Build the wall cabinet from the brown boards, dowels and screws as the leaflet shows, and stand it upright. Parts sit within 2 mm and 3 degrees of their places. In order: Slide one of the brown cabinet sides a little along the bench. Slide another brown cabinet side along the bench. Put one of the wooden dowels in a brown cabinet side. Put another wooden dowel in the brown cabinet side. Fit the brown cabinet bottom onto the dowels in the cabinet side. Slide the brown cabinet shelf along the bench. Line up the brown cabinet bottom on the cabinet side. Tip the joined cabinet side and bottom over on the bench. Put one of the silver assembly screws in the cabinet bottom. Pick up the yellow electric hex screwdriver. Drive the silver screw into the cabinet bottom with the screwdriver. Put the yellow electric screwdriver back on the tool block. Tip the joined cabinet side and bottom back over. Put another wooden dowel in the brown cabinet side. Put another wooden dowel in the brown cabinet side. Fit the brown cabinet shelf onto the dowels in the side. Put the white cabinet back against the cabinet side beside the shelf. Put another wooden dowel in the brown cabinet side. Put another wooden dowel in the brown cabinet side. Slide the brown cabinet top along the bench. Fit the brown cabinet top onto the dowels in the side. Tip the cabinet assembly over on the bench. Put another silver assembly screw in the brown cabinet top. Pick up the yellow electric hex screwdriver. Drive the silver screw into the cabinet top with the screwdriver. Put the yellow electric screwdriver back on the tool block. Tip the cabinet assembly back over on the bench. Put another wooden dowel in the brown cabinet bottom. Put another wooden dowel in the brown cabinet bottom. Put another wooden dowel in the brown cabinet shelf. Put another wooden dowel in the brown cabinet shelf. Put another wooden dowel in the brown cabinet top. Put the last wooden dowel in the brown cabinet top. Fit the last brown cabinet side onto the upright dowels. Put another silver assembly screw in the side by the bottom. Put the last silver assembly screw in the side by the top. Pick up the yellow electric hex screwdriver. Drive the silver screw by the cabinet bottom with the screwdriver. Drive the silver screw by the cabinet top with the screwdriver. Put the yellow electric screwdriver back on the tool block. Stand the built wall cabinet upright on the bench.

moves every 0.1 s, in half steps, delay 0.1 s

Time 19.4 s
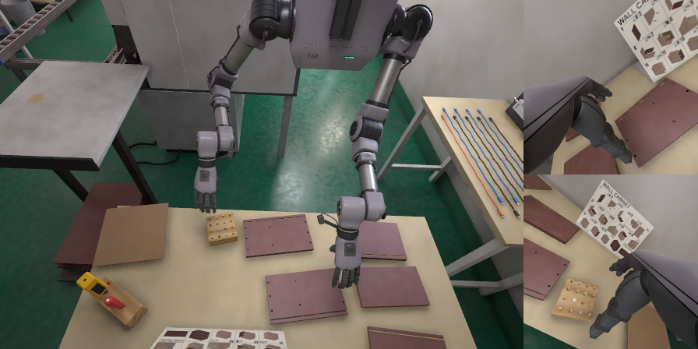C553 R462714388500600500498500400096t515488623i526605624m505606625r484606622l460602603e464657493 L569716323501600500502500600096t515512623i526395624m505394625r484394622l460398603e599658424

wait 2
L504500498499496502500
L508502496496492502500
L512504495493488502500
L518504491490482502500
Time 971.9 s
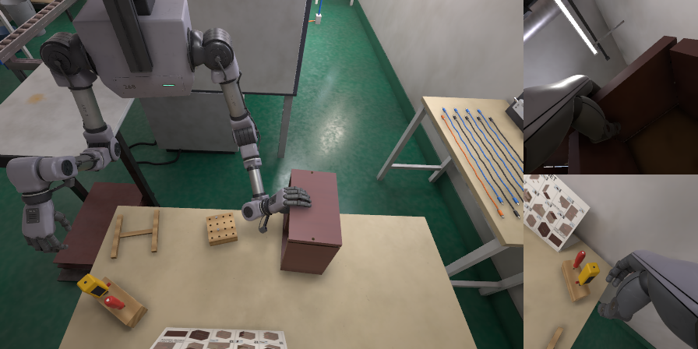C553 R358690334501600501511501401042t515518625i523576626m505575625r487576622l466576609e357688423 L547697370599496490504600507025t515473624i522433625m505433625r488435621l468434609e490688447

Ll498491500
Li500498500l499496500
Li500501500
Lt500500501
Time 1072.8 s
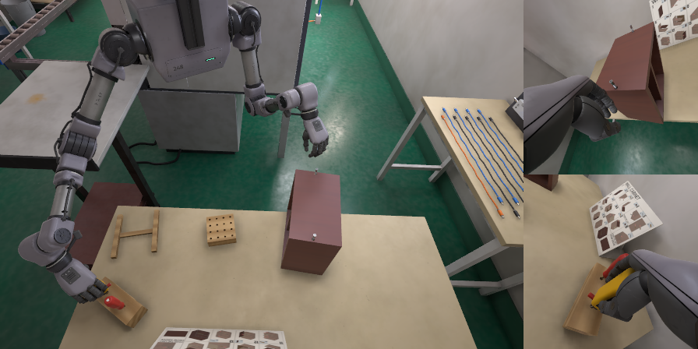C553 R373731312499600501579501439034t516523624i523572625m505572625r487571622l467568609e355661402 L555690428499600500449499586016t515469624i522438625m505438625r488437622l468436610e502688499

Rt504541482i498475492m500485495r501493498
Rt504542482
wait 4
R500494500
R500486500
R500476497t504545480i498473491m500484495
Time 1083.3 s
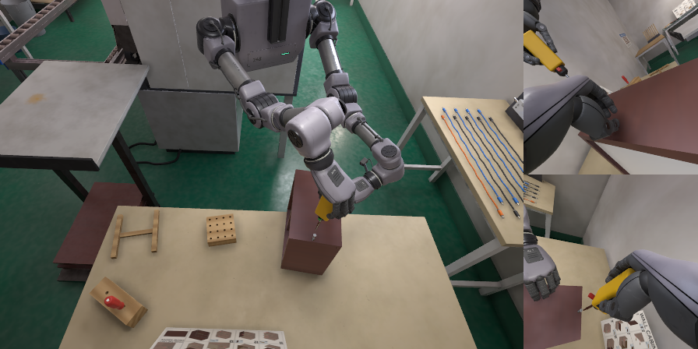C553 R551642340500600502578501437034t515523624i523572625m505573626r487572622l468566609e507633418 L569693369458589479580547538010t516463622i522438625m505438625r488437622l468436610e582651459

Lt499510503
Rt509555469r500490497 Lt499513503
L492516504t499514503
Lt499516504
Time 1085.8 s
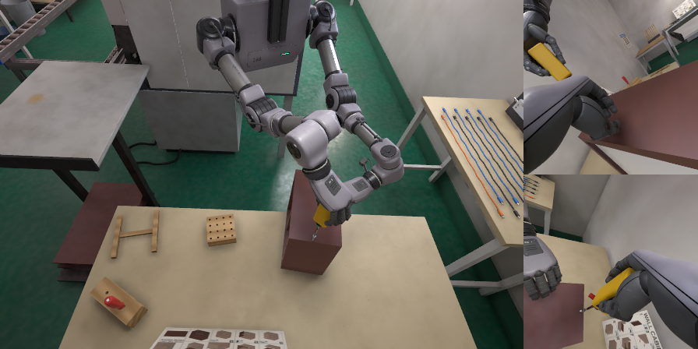C553 R551650340500600501578501437034t515523624i523572625m505572625r487571621l468566609e507639420 L568692368458588479580547538014t516467624i522438625m505438625r488437622l468436610e581651459

Lt494527502
hold
hold
hold
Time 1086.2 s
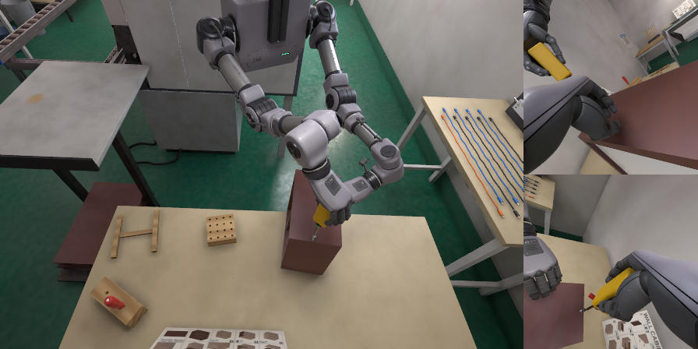C553 R551650340500600501578501437034t515523624i523572625m505572625r487571621l468566609e507639420 L568692368458588479580547538014t516467623i522438625m505438625r488437622l468436610e581651459

hold
R499514504 Lt494528502
R499510504
R500506503
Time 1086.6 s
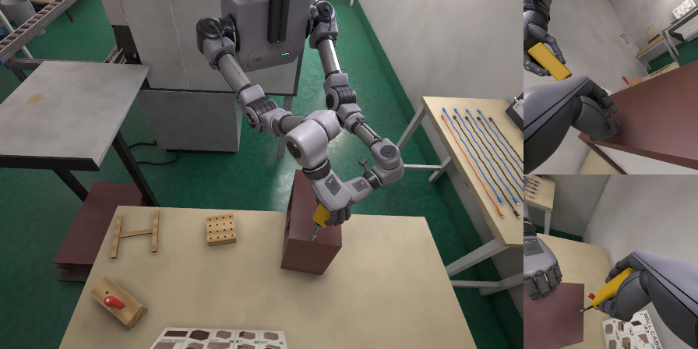C553 R551650340500600501578501437034t515523624i523572625m505572625r487571621l468566609e507639420 L568692368458588479580547538014t516467623i522438625m505438625r488437622l468436610e581651459

R499500502 Lt494528502
R500496500 Lt494528502
R500492500
R503484500
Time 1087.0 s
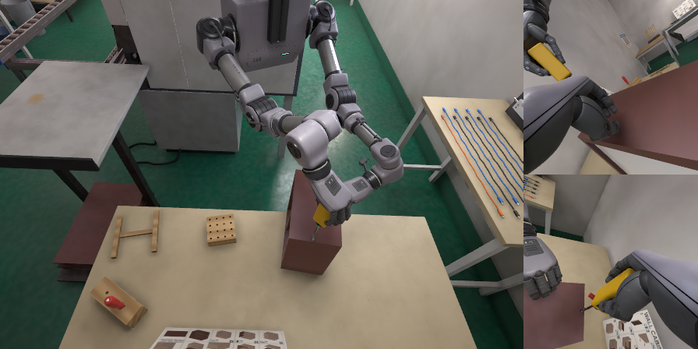C553 R551650340499600502578502437034t515523624i523572625m505572625r487571621l468566609e507637419 L568692368458588479580547538014t515467623i522438625m505438625r488437622l468436610e581651459

R500478500
R500472500t507555469r500492498 Lt495529502
R499470502
R500474503
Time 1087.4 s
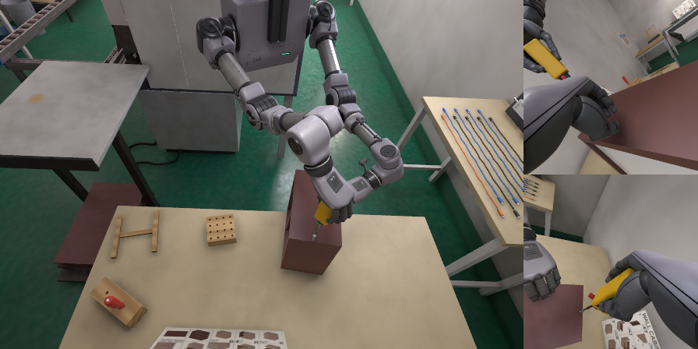C553 R551645339500600502578501437034t515523624i523572625m505572625r487571621l468566609e507634418 L568692368458588479580547538014t515467623i522438625m505438625r488437622l468436610e581651459

R500480503
hold
R500496500
hold
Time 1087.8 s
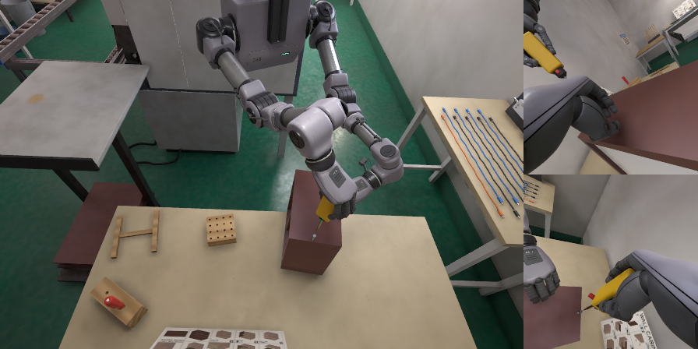C553 R551642340500600502578501437034t515523624i523572625m505572625r487571622l468566609e507632418 L568692368458588479580547538014t515467623i522438625m505438625r488437622l468436610e581651459

Lt495529502
hold
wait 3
R499500504
hold
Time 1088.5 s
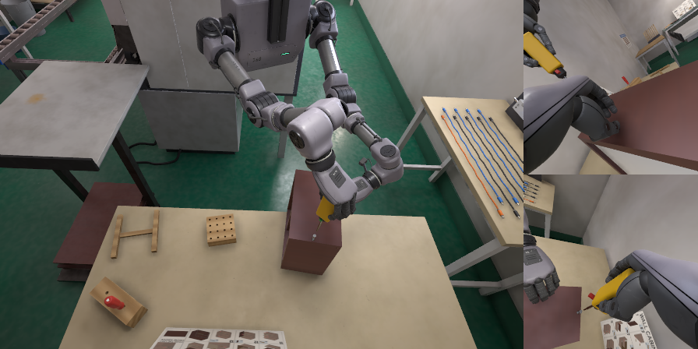C553 R551642340500600502578501437034t515523624i523572625m505572625r487571622l468566609e507632418 L568692368458588479580547538014t515467623i522438625m505438625r488437622l468436610e581651459

Lt495530502
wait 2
R499510502
R499520502
R499530502
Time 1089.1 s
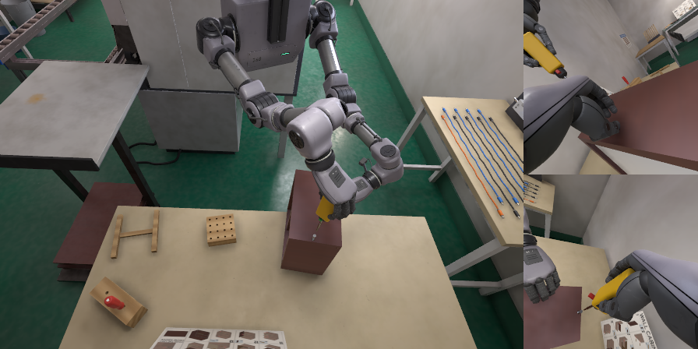C553 R551643340500600502578501437034t515523624i523572625m505572625r487571622l468566609e507634418 L568692368458588479580547538015t515467624i522438625m505438625r488437622l468436610e581651459

R500532503
R500524503
R500516503
R499510502
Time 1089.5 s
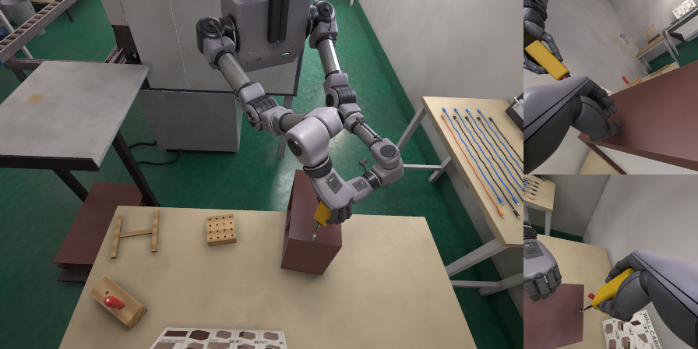C553 R551649340500600502578501437034t515523624i523572625m505572625r487571622l468566609e507637419 L568692368458588479580547538015t515467624i522438625m505438625r488437622l468436610e581651459

R500508503
R500506503
R499506504
hold
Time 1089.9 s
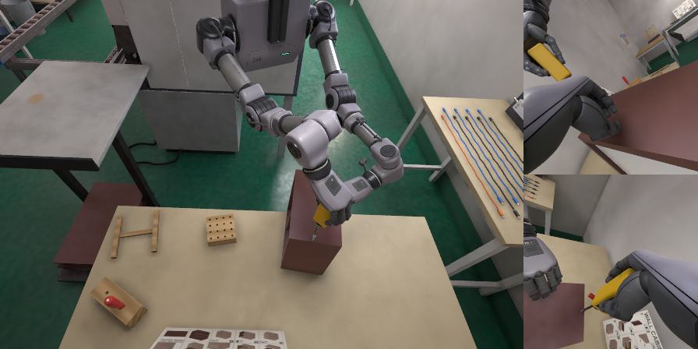C553 R551650340500600502578501437034t515523624i523572625m505572625r487571622l468566609e507638420 L568692368458588479580547538015t515467624i522438625m505438625r488437622l468436610e581651459

R499510504
R499512504
R498514506 Lt495529502
R498516506
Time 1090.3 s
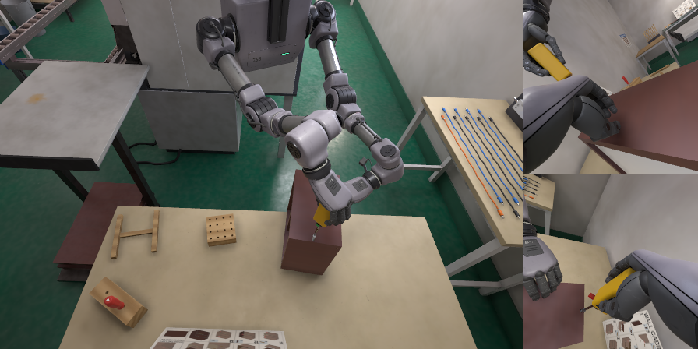C553 R551650340500600501578501437034t515523624i523572625m505572625r487571622l468566609e507639420 L568692368458588479580547538015t516467624i522438625m505438625r488437622l468436610e581651459

R498518506
hold
R496520507 Lt494529502
hold
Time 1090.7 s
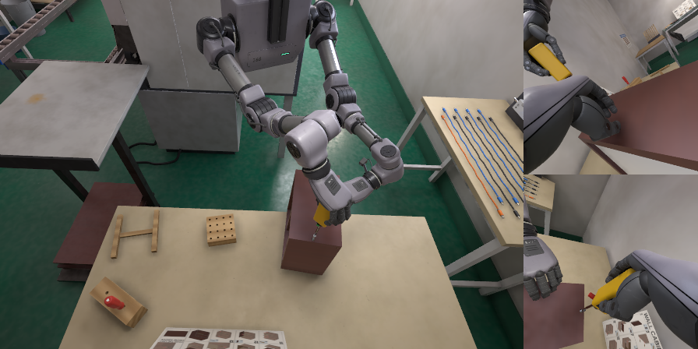C553 R551650340500600501578500437034t515523624i523572625m505572625r487571621l468566609e507640420 L568692368458588479580547538015t516468624i522438625m505438625r488437622l468436610e581651459

hold
hold
hold
Lt493529501
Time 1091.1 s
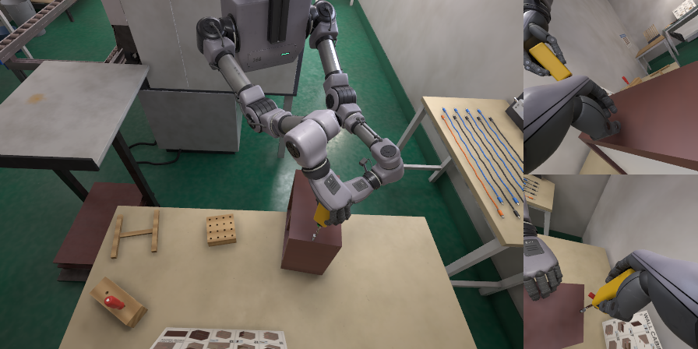C553 R551650340501600500578500437034t515523624i523572625m505572625r487571621l468566609e507640420 L568692368458588479580547538015t516467624i522438625m505438625r488437622l468436610e581651459

hold
Lt493528501
hold
Lt493528502
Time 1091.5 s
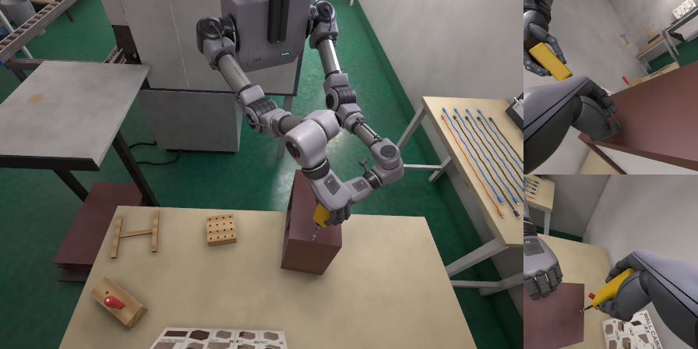C553 R551651340500600501578500437034t514522624i523571625m505572625r487572621l468566609e507640420 L568692368458588479580547538015t515467623i522438625m505438625r488437622l468436610e581651459

hold
R497514503
R497516503
Rt513555469i497468487m500479491r500490498
